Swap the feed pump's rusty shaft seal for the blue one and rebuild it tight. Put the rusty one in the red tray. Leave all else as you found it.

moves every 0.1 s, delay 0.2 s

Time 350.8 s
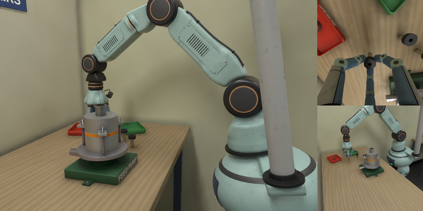C512 R434573492500600500556500417023t500480646i516509647m483510646e504466462

R515465474500487500500t500513494i483491490m516490490
R518465468500485499500t500515493i481490489m518489489
R520465466500484499500i480489488m519489489
R521465465500483499500
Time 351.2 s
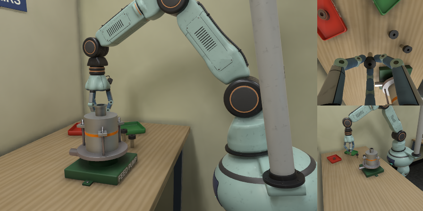C512 R439557485499600500567501426023t500480646i516509647m483510646e513458457

R522465464499483499500
R521468463499483500500
R521473464499483500500
R521481464499483499500
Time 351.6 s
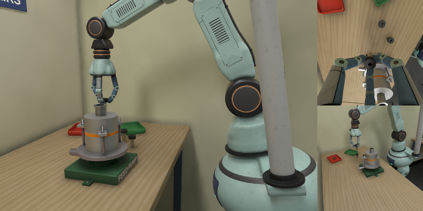C512 R448541470500600501584501445022t500480646i516508646m483509646e527448448

R520489465500484499500
R520495465500484499500
R520499467499485500500
R516500472499488500500
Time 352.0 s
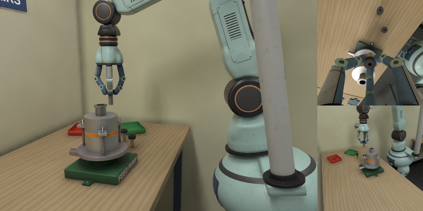C512 R457533454500600501595501468022t500480646i516508646m483509646e540443444

R512500478499491500500
R507501488499495499500t500513494i483492491m516491491
R503503495500498499500t500511495i486494493m513492493
R501508498
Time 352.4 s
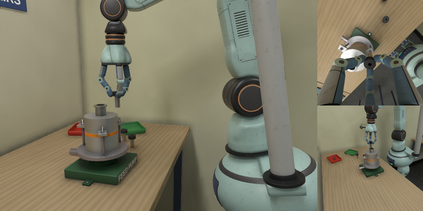C512 R465532441499600500599501487022t500480646i516508646m483509646e548441443

R500511499499500500500i486493493
R500509500
R500505501
R500502500
